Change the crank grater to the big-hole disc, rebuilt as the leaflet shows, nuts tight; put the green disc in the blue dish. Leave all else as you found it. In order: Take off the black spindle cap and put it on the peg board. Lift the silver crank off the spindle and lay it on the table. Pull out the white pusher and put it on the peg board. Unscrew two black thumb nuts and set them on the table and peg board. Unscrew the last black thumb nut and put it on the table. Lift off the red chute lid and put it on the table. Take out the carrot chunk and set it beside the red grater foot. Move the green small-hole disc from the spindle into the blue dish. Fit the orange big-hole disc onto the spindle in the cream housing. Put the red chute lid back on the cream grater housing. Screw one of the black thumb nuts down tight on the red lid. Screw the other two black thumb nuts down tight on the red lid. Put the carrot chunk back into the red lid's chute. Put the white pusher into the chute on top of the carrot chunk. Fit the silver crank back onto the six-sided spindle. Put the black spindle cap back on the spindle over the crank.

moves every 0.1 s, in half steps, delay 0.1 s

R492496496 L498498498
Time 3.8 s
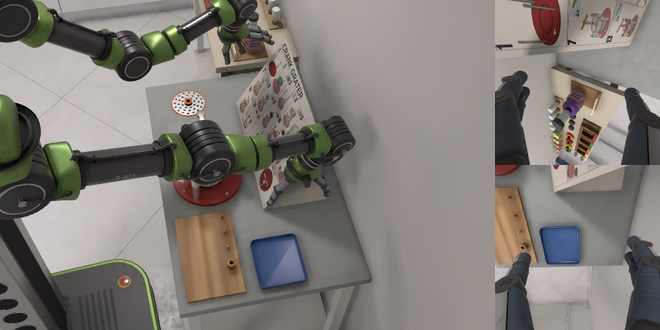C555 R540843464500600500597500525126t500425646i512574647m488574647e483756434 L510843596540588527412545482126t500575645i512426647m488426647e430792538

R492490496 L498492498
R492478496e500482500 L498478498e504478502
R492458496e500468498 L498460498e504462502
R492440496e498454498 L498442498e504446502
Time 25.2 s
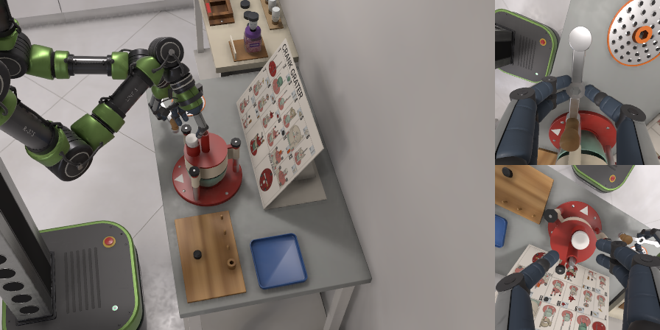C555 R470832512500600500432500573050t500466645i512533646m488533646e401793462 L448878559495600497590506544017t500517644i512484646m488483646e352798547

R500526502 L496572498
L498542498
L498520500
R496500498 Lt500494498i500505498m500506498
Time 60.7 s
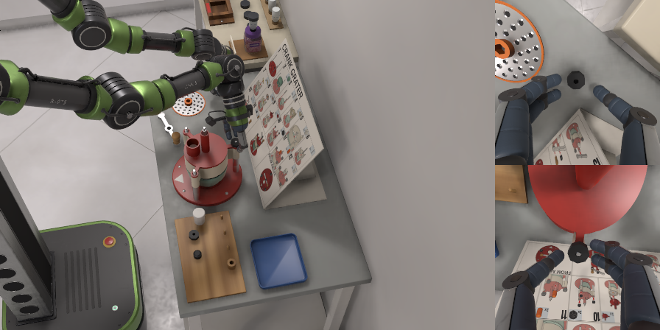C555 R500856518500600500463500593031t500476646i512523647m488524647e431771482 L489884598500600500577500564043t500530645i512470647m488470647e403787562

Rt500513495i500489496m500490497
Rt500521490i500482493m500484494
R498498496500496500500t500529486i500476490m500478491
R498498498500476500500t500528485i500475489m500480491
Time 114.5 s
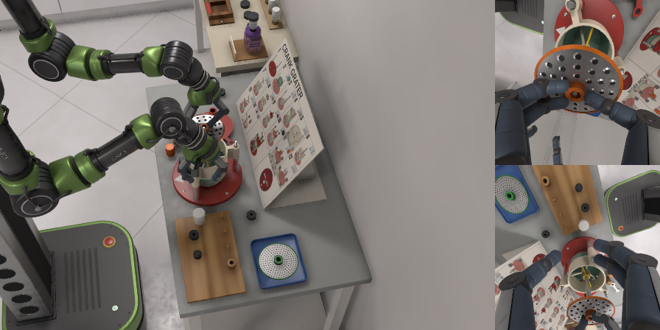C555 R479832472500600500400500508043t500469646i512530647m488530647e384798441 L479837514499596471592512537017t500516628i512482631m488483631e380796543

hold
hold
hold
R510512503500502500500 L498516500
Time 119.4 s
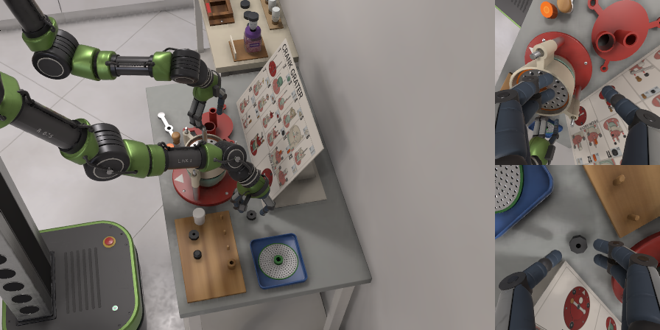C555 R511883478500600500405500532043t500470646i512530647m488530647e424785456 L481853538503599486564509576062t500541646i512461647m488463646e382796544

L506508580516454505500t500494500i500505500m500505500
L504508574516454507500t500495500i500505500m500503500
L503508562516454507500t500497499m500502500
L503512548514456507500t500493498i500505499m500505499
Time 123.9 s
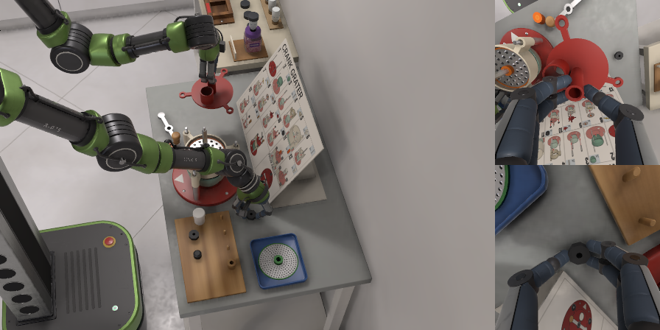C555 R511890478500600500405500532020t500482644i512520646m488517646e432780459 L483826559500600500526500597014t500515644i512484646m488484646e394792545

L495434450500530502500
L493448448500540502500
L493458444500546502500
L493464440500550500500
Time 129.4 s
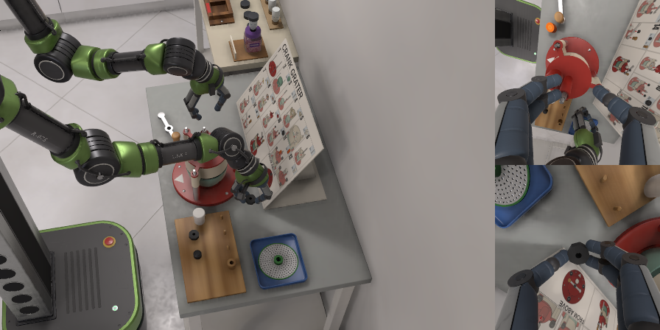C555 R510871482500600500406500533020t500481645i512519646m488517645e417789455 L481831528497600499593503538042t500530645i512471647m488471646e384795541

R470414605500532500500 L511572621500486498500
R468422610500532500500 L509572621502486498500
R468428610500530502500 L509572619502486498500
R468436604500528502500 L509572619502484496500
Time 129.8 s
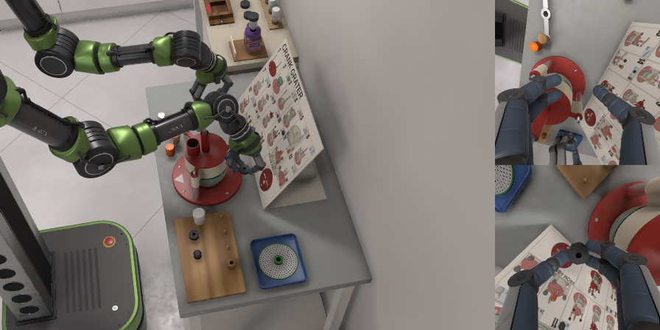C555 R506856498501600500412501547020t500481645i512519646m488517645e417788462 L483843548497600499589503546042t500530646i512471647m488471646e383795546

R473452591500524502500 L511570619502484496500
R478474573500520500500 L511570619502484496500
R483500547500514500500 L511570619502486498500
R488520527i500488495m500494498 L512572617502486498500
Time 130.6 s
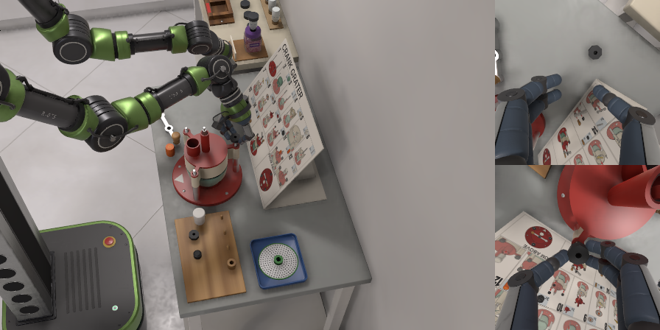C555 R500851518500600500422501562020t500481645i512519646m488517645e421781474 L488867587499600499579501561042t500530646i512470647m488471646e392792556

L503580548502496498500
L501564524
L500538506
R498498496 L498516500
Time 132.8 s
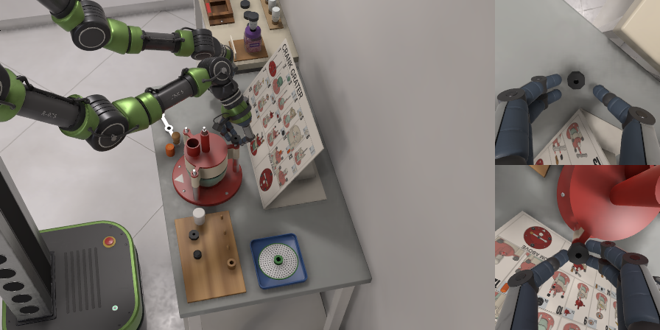C555 R500853518500600500422500562020t500481645i512519646m488517645e421781474 L489883598500600500577500564042t500530646i512470647m488471646e402787562

R500510498
R498508496
hold
hold
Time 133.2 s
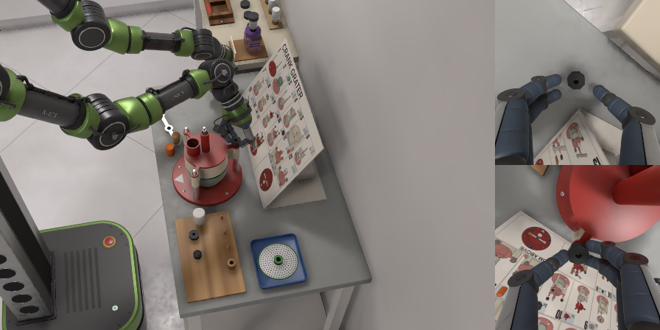C555 R501855518500600500422500562020t500481645i512519646m488517645e422781474 L489883598500600500577500564042t500530646i512470647m488471646e402787562

hold
Rt500508497i500491497m500495499
R498496502t500503499i500497499m500498499
R494496528t500499500i500501500m500501500
R491498550t500498500i500502500m500502500
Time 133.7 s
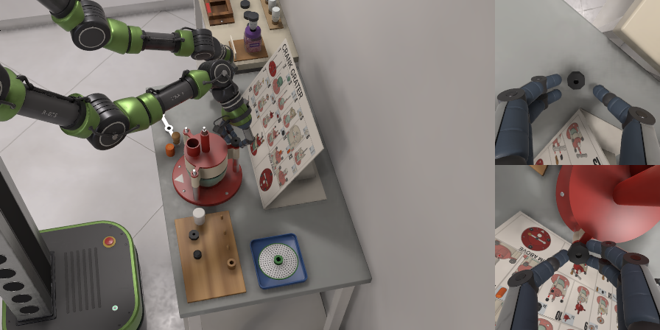C555 R500855518500600500422500562021t500481645i512520646m488517646e422781474 L489883598500600500577500564042t500530646i512470647m488471646e402787562

R488498537t500498500i500503500m500504500
R484498507i500502500
R477500475 L498498500
R470500462t500504499
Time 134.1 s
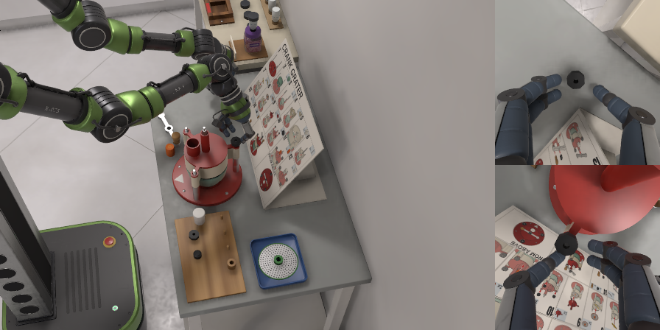C555 R500855523501600500422501562030t500474646i512522646m488520646e423778478 L489884598500600500577500564042t500530646i512470647m488471646e402787562

R458502458
R454502459t500509497
R485502451t500512497
R527500445t500511497
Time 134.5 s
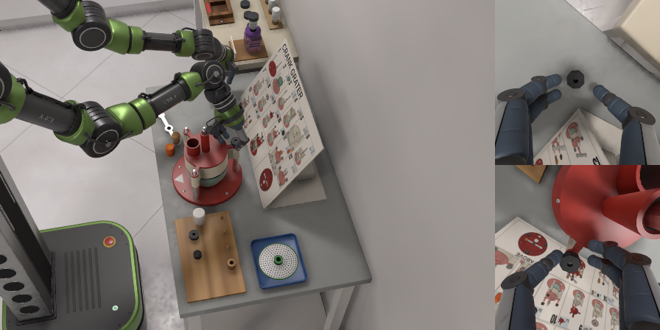C555 R495855516501600500422501562031t500473645i512522646m488521646e417784472 L489883597500600500577500564042t500530646i512470647m488471646e402787562

R548500467m500501500
R546500501t500498501i500501501m500502501
R538498530t500495502
R538500540i500501500m500492499
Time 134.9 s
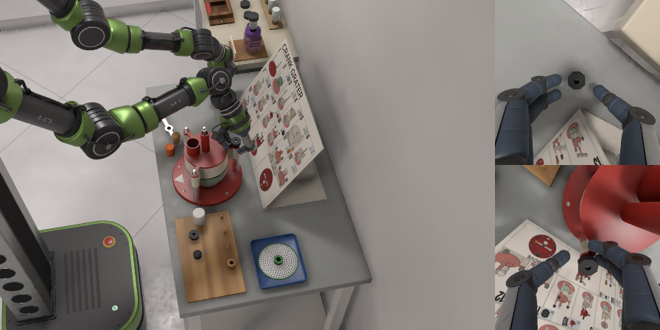C555 R500855513500600500421500562030t500480644i512523646m488532647e419784470 L488883598500600500577500564042t500530646i512470647m488471646e402787562

R540500538t500497501m500487498
R536498538m500486498
R502498544i500490499m500490498
R459500546i500485498m500498500
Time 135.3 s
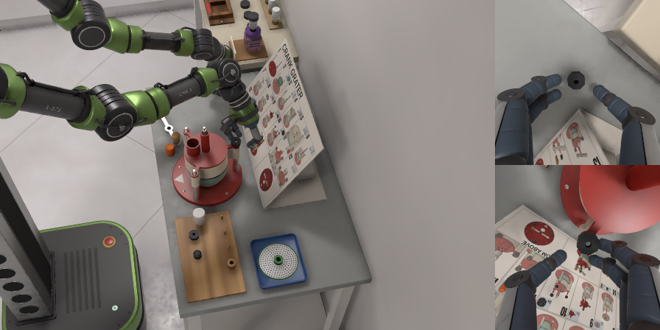C555 R506855519500600500421500562034t500476645i512533647m488521646e427776477 L489883598500600500577500564042t500530646i512470647m488471646e403787562

R443500523i500487498m500503501
R453498489t500499500i500497499
R466496466i500502500m500504500
R470498458i500504501m500502500
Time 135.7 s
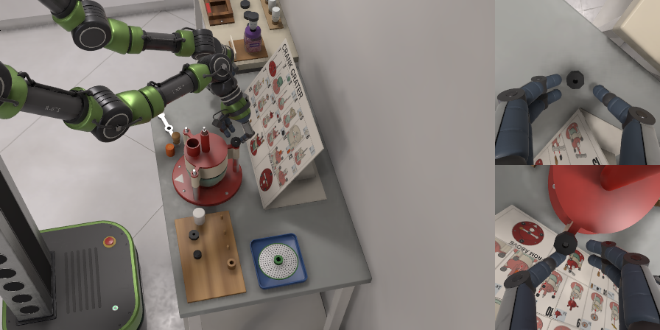C555 R499855522501600500421501562033t500472646i512521646m488522646e422780477 L489883598500600500577500564042t500530646i512470647m488471646e402787562

R460500460
R458500464t500507499
R491500453t500509498
R529500444t500509498
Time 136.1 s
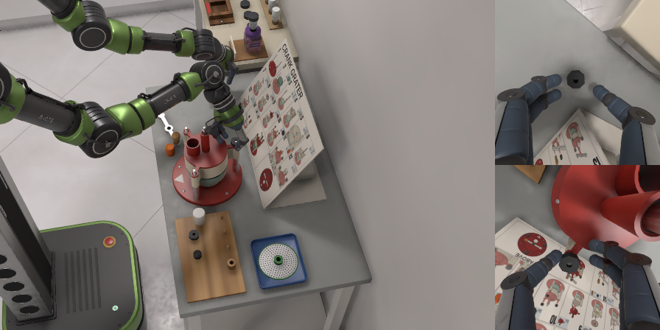C555 R494855516500600500422500562033t500474646i512524647m488523646e416785470 L489883597500600500577500564042t500530646i512470647m488471646e402787562

R550500465t500504499
R546500501t500499500
R536500530t500497501
R538498542m500491499
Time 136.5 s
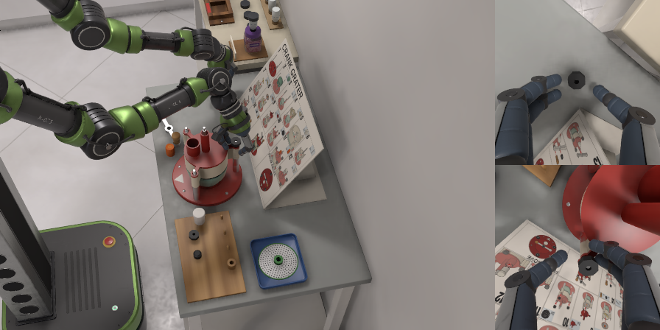C555 R500855512500600500421500562034t500477645i512524647m488533648e419784470 L488883598500600500577500564042t500530646i512470647m488471646e402787562

R540500540m500487499
R538498540m500487498
R502498544i500490499m500491498
R459498546i500487498m500499500
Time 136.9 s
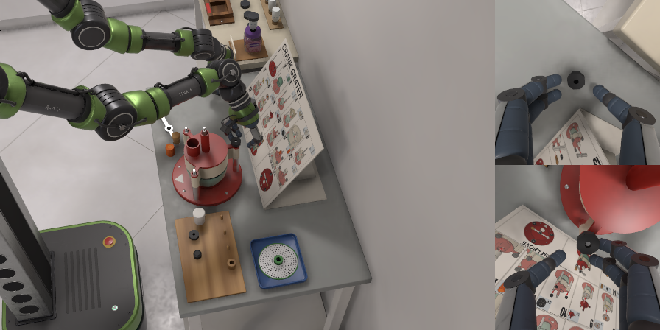C555 R506855519500600500422500562035t500475645i512533648m488522646e427776477 L489883598500600500577500564042t500530646i512470647m488471646e403787562

R443498523i500488498m500503501
R453498489i500497499m500504501
R466496466i500501500
R470498458
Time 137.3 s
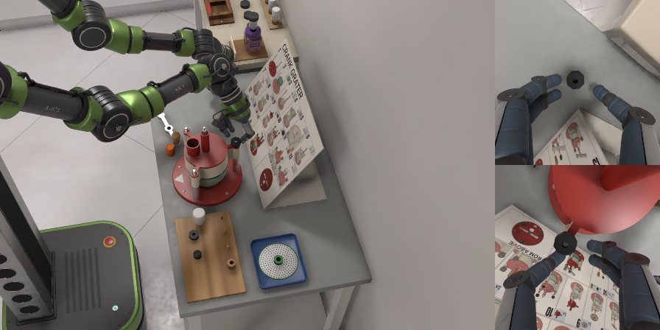C555 R500855523501600500421501562032t500473646i512521646m488523647e423778478 L489883598500600500577500564042t500530646i512470647m488471646e402787562

R460502460t500504499i500502501
R460502464t500508499
R491500453t500509498i500501500
R529498444t500509498
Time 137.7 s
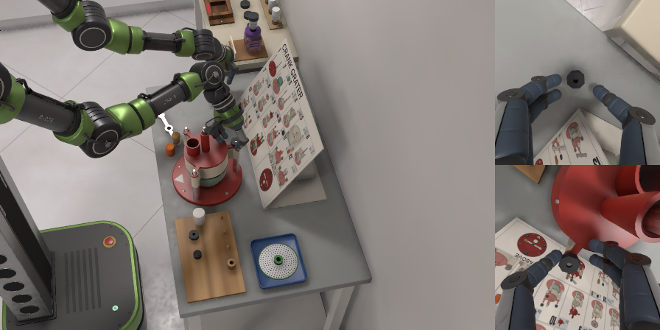C555 R494855517500600500422501562035t500472646i512524647m488524647e417784472 L489883597500600500577500564042t500530646i512470647m488471646e402787562

R550500465t500504499
R546500501t500499500
R536500530
R538498540t500497501m500492499
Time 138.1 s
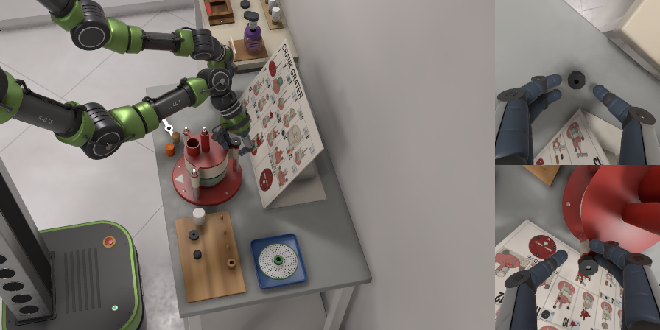C555 R501855513500600500421500562035t500477645i512524646m488534648e421782472 L488883598500600500577500564042t500530646i512470647m488471646e402787562

R540500540m500488498
R538498540m500487498
R501498546i500490499m500490498
R459500546i500487499m500499500
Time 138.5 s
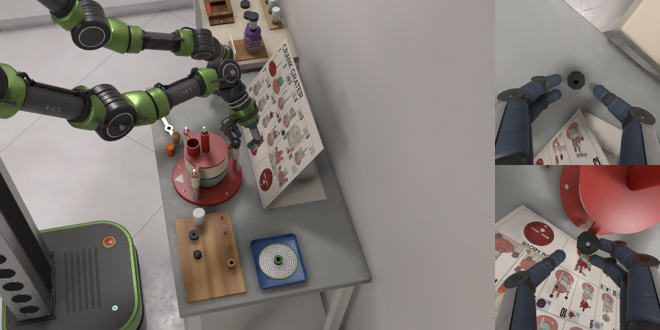C555 R506855519500600500422500562036t500475646i512533648m488522646e427776477 L489883598500600500577500564042t500530646i512470647m488471646e402787562

R443498523i500488499m500503501
R453496489i500497500m500504501
R468496466i500501500
R470498458i500503500
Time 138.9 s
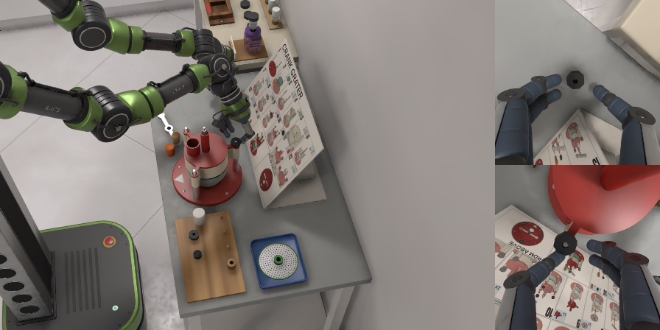C555 R500855523501600500422501562033t500473646i512521647m488523647e423778478 L489884598500600500577500564042t500530646i512470647m488471646e402787562

R462502460t500505499
R460502462
R491500453t500509498
R529498444t500508498
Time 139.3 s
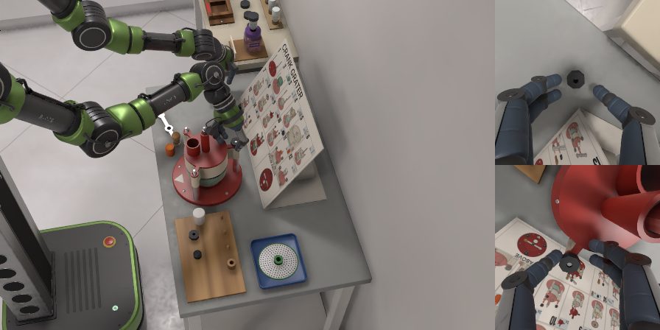C555 R494856516500600500422500562033t500474646i512524647m488524647e416785470 L489883597500600500577500564042t500530646i512470647m488471646e402787562

R548498465t500503499
R544500500t500499500
R536500530
R540500542m500492499
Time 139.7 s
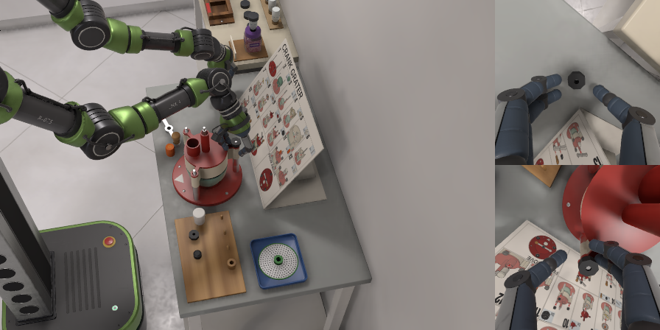C555 R500855512500600500421500562035t500477645i512524647m488533648e419784470 L488883598500600500577500564042t500530646i512470647m488471646e402787562

R542500540m500488498
R538498540m500487498
R501498546i500490499m500490498
R459500546i500487498m500499500
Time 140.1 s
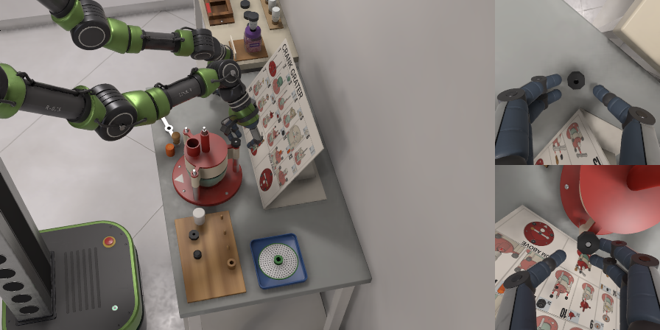C555 R506856519500600500422500562035t500476645i512533648m488522646e427776477 L489883598500600500577500564042t500530646i512470647m488471646e403787562

R443498523i500488498m500502501
R455496489i500497500m500504501
R482496463i500501500
R501498454
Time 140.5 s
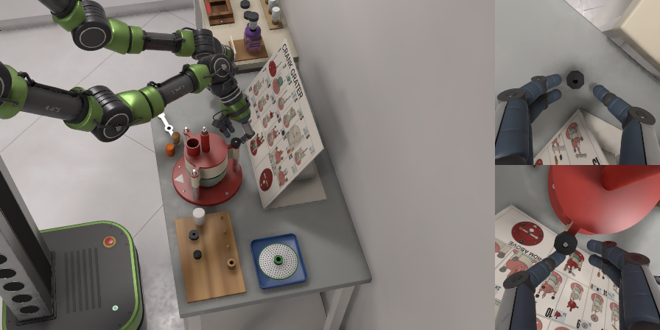C555 R500855523501600500422501562032t500473646i512521646m488523647e423778478 L489883598500600500577500564042t500530646i512470647m488471646e402787562

R504500462i500502500
R503498478
hold
hold
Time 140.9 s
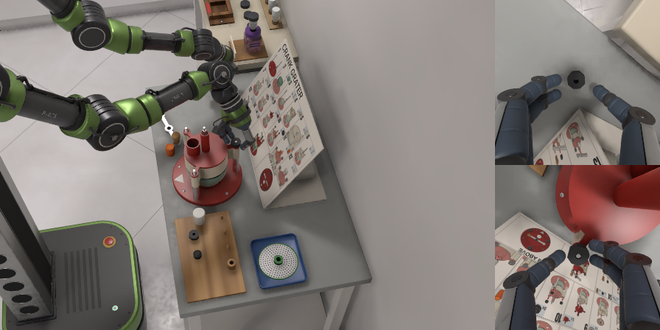C555 R500856517500600500422500562032t500475645i512523646m488524647e421781474 L489883597500600500577500564042t500530646i512470647m488471646e402787562

hold
R484500501
R468500502
R454500495
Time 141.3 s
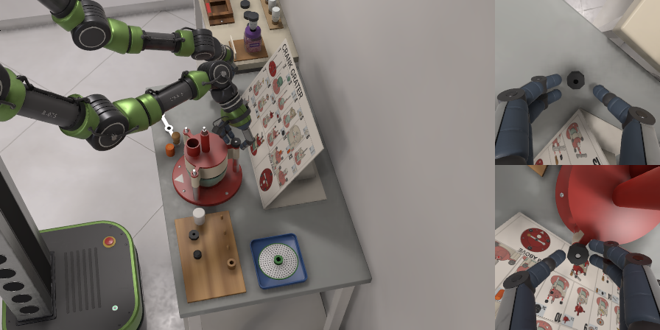C555 R499856518500600500422500562032t500475645i512523646m488524647e421781474 L489883598500600500577500564042t500530646i512470647m488471646e402787562

R457500484t500501500
R490500461
R529500446t500505499
R548498465
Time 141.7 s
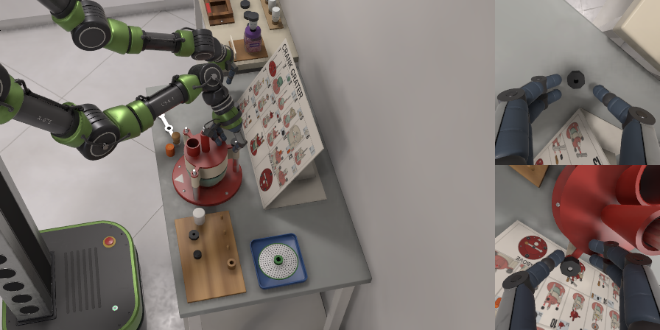C555 R496856513501600500422501562032t500475645i512523646m488524647e416785470 L489883598500600500577500564042t500530646i512470647m488471646e402787562

R544500498t500501500
R537500528
R538498540t500499500m500492498
R542500540m500487498
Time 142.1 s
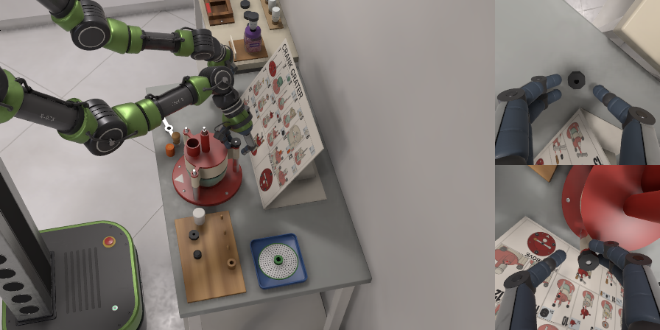C555 R502856515499600499421500562037t500476645i512526647m488533648e423780473 L488883598500600500577500564042t500530646i512470647m488471646e402787562

R538498540m500487498
R501498546i500491499m500490498
R459500546i500486498m500499500
R443498523i500488498m500502501
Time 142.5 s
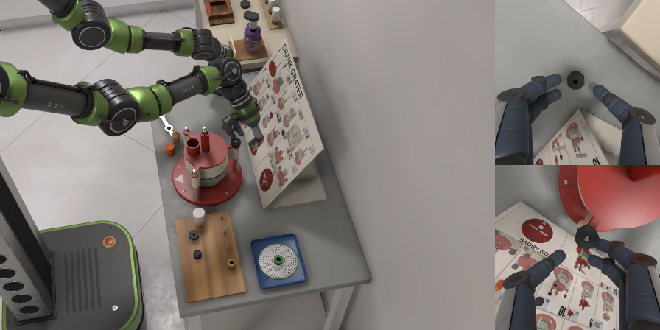C555 R505856521500600500422500562032t500475645i512528647m488520646e429774479 L489884598500600500577500564042t500530646i512470647m488471646e403787562

R453496489i500497499m500504501
R466496466i500501500
R470498458i500503501
R462502460t500504500
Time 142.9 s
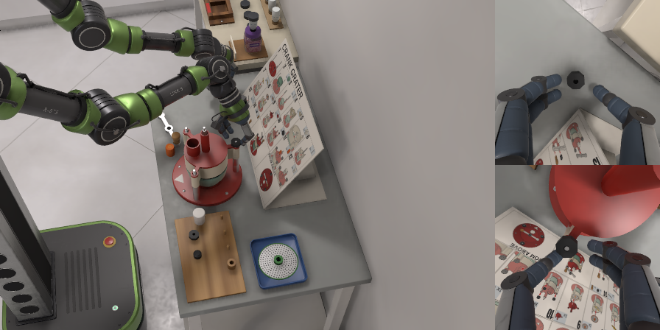C555 R499856521501600500421501562036t500470646i512522646m488524647e422779477 L489883598500600500577500564042t500530646i512470647m488471646e402787562

R460502464t500508499
R491500453t500509499
R529498446t500508499
R548498465t500503499
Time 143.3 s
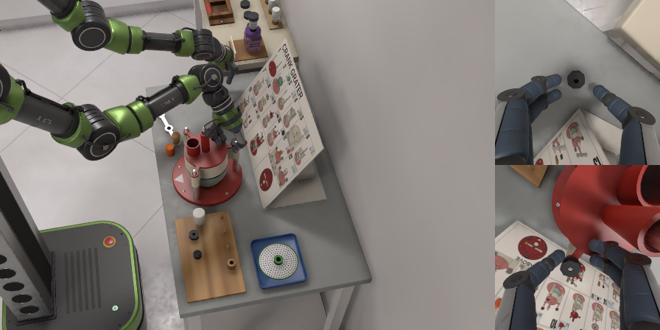C555 R496856513501600500422501562030t500476645i512524647m488524647e416785470 L488883598500600500577500564042t500530646i512470647m488471646e402787562

R544500500t500499500
R537500528
R540498542t500498500m500492499
R542498540m500488498
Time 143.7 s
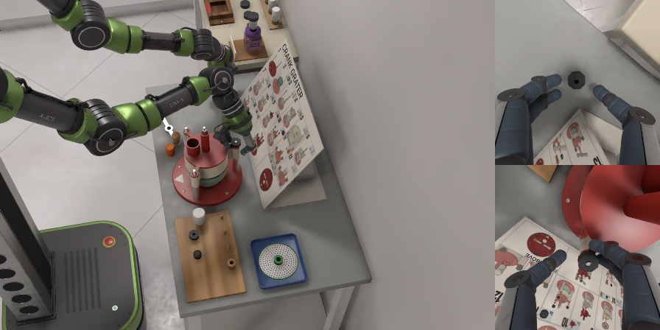C555 R501856514500600500421500562036t500476645i512524647m488534648e421782472 L488883598500600500577500564042t500530646i512470647m488471646e402787562

R538496540t500499500m500486498
R503498548i500492499m500489498
R463498550i500486498m500497500
R445498525i500487497m500502500
